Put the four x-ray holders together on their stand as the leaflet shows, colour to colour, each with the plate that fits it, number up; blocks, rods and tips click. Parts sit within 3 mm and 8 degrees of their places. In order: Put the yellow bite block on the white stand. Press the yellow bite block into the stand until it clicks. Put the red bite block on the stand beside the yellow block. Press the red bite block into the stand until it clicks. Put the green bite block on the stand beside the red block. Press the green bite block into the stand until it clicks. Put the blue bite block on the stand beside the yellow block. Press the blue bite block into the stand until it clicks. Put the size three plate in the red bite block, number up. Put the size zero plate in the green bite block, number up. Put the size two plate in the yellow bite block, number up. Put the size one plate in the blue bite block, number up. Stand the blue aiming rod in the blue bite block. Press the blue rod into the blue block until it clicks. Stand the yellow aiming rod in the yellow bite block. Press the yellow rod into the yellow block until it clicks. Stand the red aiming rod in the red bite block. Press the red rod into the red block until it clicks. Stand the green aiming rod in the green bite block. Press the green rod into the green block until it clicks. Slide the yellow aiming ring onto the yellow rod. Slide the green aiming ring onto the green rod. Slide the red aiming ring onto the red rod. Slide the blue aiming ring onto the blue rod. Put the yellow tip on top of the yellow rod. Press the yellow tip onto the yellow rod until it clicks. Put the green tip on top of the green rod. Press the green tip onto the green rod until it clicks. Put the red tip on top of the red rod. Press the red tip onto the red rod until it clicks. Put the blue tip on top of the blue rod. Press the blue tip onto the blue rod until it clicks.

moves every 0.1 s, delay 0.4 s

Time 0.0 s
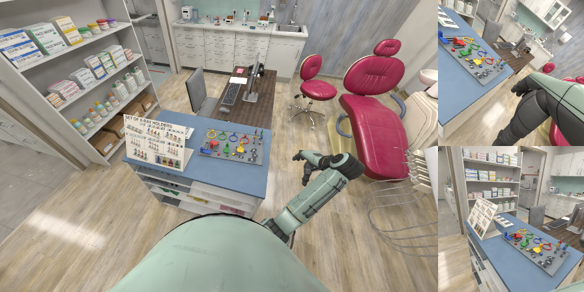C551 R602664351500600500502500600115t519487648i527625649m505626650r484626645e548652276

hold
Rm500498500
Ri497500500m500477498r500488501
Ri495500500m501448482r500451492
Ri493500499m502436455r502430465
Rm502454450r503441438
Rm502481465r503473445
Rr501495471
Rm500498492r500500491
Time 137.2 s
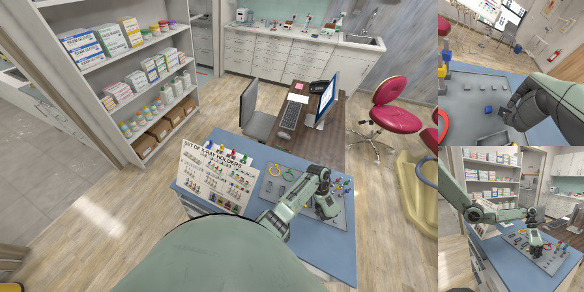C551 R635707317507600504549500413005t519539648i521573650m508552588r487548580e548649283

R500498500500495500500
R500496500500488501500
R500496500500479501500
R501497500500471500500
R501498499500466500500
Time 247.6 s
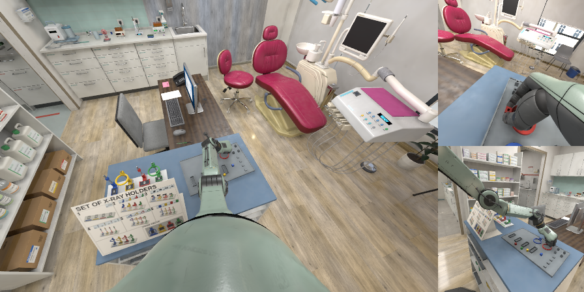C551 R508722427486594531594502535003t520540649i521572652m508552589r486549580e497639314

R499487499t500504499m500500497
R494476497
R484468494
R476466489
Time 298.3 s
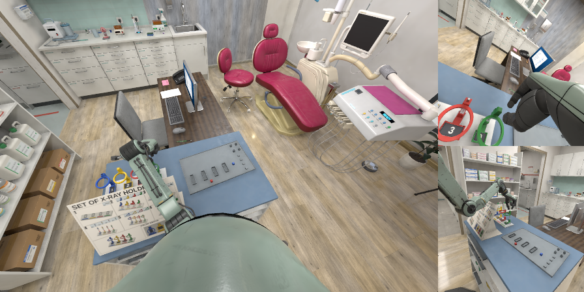C551 R413674375497600504488496599010t519535648i520577650m508552588r486549578e475655282

R552508492499497499500
R552510492499497499500
R551511493499498499500
R550514493499498499500
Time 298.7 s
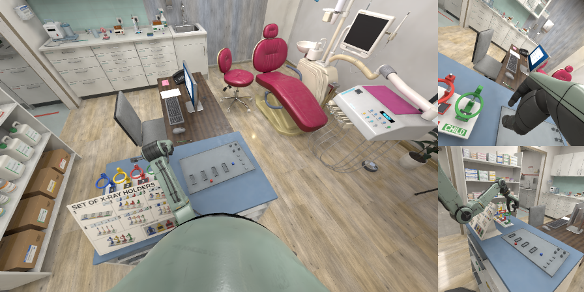C551 R436675371498600502483497598013t519534648i520579650m508552589r486548580e487660276

R549517492499497499500
R548520492499497499500
R546522493499498499500
R543528494499498499500
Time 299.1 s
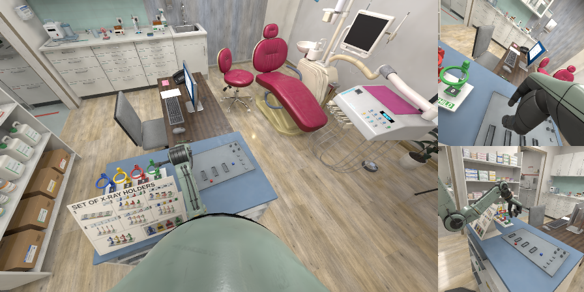C551 R459679368499600501479498598013t519533648i520579650m508552589r486548580e497664267

R539533494500498499500
R532538495500499499500
R523541496500499499500
R513534498
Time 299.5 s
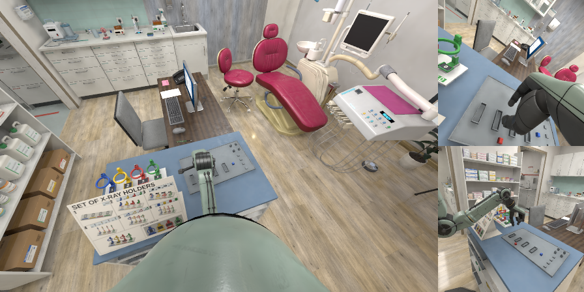C551 R480688365499600500474500597013t519533648i520579650m508552589r486548580e503666259

R505524499
R501512500
hold
hold
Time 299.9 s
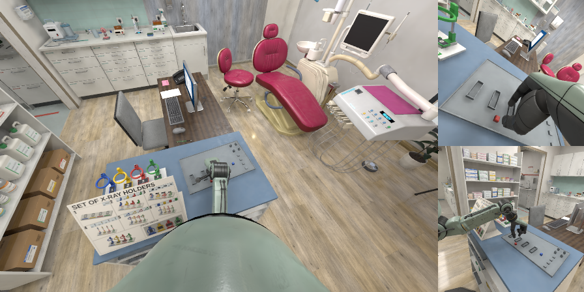C551 R492705364500600499472501596013t519533648i520579650m508552589r486548580e505667252

hold
R496503499
R493507498
R495511498
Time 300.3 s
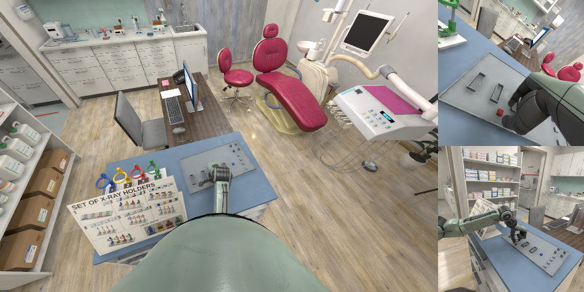C551 R493710364500600500472500596013t519533648i520579650m508552589r486548580e505667251

R498513499
R499512500
R500510500
R500506500
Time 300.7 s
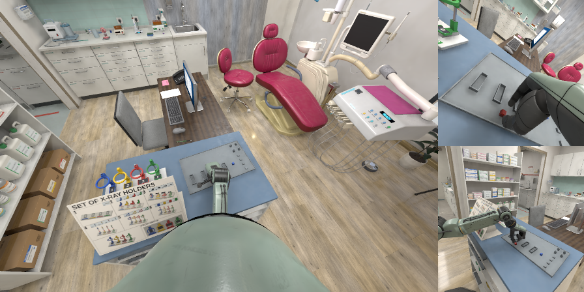C551 R491712363501600500472500596013t519533648i520579650m508552589r486548580e505667250

hold
hold
Rt500503501i500495500
Rt500505501i501493500
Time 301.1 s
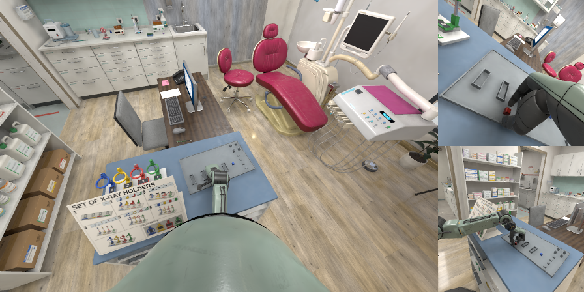C551 R491716363500600500472500596013t519533648i520579650m508552589r486548580e505667250

Rt500505500i501493500
Rt500507500i501493500
Rt500508499i501493500
Ri501493499
Rt500503499i500496499
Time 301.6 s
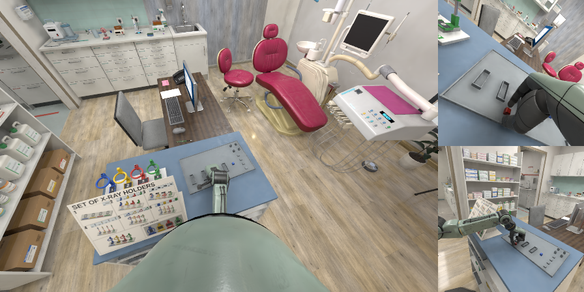C551 R491716363501600499472501596009t519534649i521573651m508552589r486548580e505667250

Rt501505499i501492498m500500499r500500499
Rt501508498i501490497m500500496r500500496
hold
R500495500i501492497m500500496r500500496
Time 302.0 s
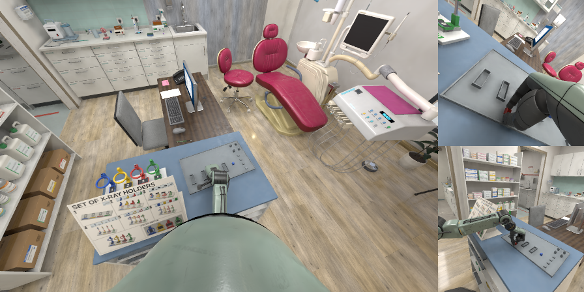C551 R491717363501600500472501596002t519539649i522569651m508552589r486548580e505667250

R499486500m500500496r500500497
R495473501m500500496r500500497
R487460502m500500496r500501497
R477455502
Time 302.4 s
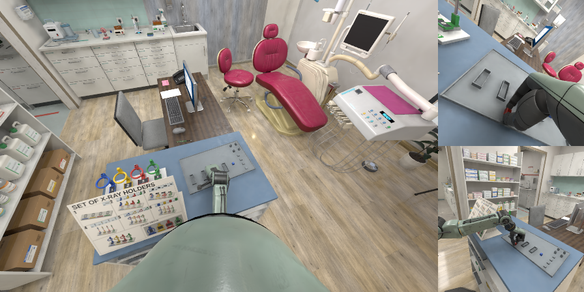C551 R491717363500600500472500596002t519539649i522568651m508552585r487548576e505667250

R468458502m500501497r500501497
R461463503500500501500
R456468504
R453472504500501500500r500501499
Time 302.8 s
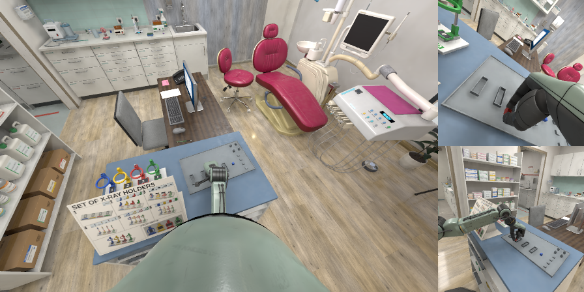C551 R487703363501600500472500596002t519539649i522568651m508552581r486549572e504667253

R451475503
R450478503500500501500
R449481503
R448483504501500501500
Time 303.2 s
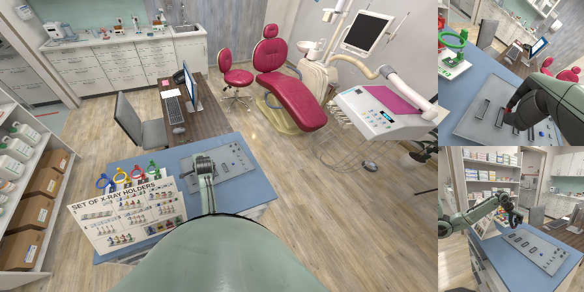C551 R469687364500600501473499596002t519539649i522568651m508553578r486550570e500666261

R447485504
R448487503
R447488503500500501500
R446490504501501501500
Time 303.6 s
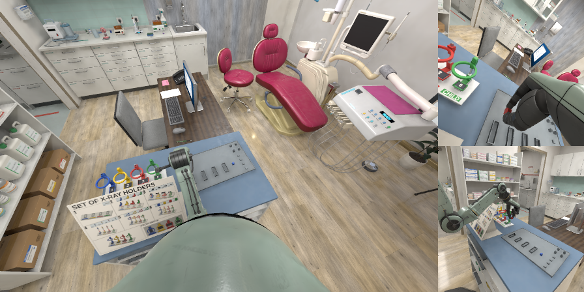C551 R447678365500600501474499596002t519539649i522568651m508553578r486551569e491663270

R446493504
R446495503
R447497503501500501500
R448502503
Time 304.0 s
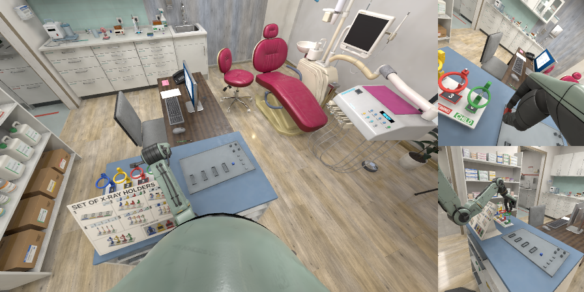C551 R423673367500600502474498597002t519539649i522568651m508553578r486551569e479658278

R450508503501500501500
R461513503
R478517502
R492515501
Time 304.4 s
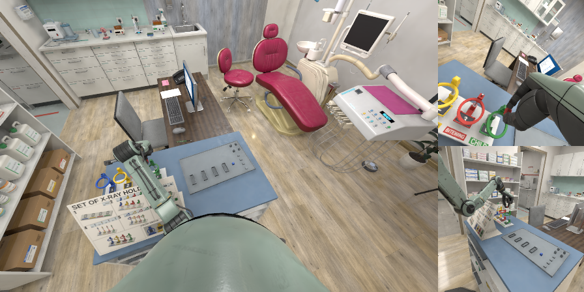C551 R400671368500600503475497597002t519539649i522568651m508553578r486551569e465650283

hold
R501501500
hold
hold
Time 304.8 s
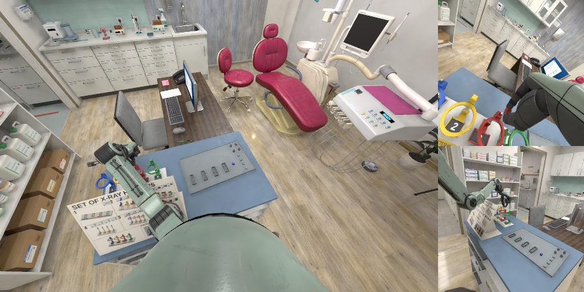C551 R385677369500600503475497597002t519539649i522568651m508553578r486551569e459647285

R500502502500501502500t502511497i502488496m500500499
R501503503500501503500t502513496i502487495r500501499
R501504502m500501498
R500504501500500501500r500501499
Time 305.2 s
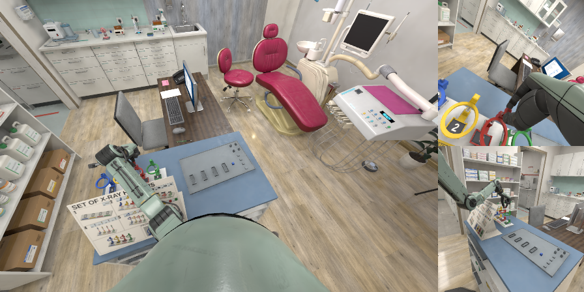C551 R385678369499600503475497597002t519539649i522568651m508553578r486551569e459647284

R500504500r500500499
R500504499
R500505499
R501506499
